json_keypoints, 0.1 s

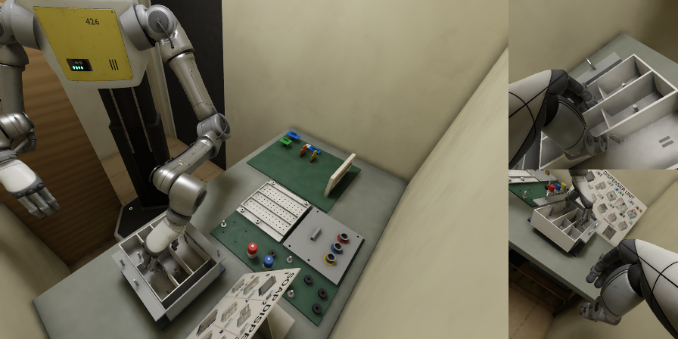R 506 -123 177, 7 6 -100, 76 64 9, 33, tips 14 26 135, 25 75 135, 6 76 135, -11 76 131. L 665 191 83, -3 -1 -100, -60 80 1, 43, tips 14 -21 134, 26 -80 136, 7 -81 135, -11 -81 131. Base. Camera 1049 342 752, -71 19 -67, 20 98 6
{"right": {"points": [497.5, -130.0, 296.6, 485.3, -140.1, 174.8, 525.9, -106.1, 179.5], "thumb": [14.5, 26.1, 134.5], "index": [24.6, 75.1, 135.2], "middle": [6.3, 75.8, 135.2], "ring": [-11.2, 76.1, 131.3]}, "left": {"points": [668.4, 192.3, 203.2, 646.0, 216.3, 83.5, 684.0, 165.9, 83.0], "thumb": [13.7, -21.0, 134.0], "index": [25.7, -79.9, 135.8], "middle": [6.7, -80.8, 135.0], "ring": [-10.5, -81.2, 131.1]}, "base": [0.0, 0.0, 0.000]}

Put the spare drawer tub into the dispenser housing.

{"right": {"points": [497.1, -130.2, 296.8, 484.9, -140.4, 174.9, 525.5, -106.3, 179.6], "thumb": [14.6, 26.1, 134.6], "index": [24.6, 75.3, 135.3], "middle": [6.3, 75.4, 135.3], "ring": [-11.2, 76.1, 131.4]}, "left": {"points": [680.7, 202.3, 205.2, 663.3, 220.8, 85.4, 692.5, 182.5, 85.0], "thumb": [16.7, -53.0, 124.9], "index": [23.6, -60.6, 131.3], "middle": [6.5, -70.0, 132.0], "ring": [-10.3, -75.7, 130.2]}}
